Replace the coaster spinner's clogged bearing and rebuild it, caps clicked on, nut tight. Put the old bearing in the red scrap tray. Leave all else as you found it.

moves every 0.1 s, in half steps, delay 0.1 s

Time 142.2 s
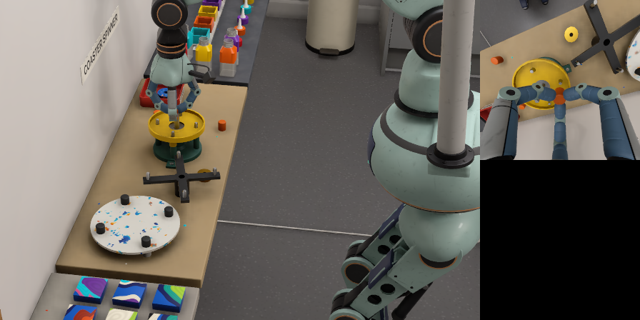C535 R469734621501600500416501445013t500484632i513507632m488507632e535614624

R501504501
hold
R500500500
R499504499t500516488i477487478m522487480
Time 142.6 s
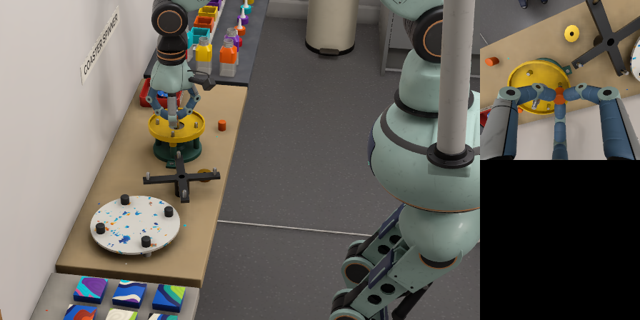C535 R469737621501600500416500445013t500484632i513507632m488507632e534615624

R499514499t500518487i475487476m523486478
R500522500500500503500t500518486i475486475m523486477
R500522500
R500522500500500500500m524486477
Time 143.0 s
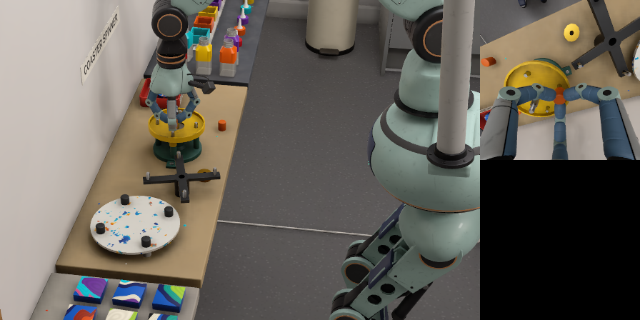C535 R469739620500600500416500445013t500485632i513507632m488507632e533616624

R500524500
R500522500
R500520500
R501520499
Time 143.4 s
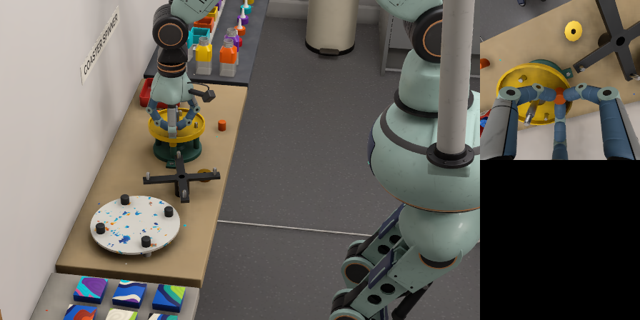C535 R469744621500600500416500445013t500485632i513507632m488507632e531619624

R501528499
R501530499
hold
R501520499
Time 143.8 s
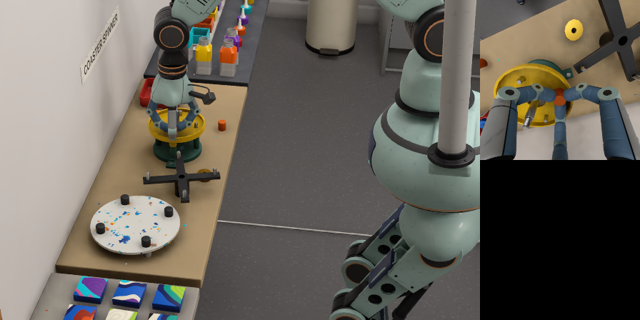C535 R469745621499600500416499445013t500485630i513507631m488507631e530619624

R501508499
R501500499
R501496499
R501494499i475486476m524486476
